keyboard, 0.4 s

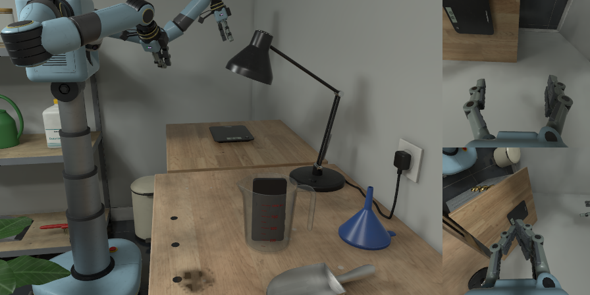R -193 147 1286, 17 72 67, 19 -69 70, 0. L 39 99 1821, 35 93 5, -14 0 99, 104. Camera 1361, 0 33 95, 100 0 0

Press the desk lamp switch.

R> d20 r1 w8 i12 e10 j10
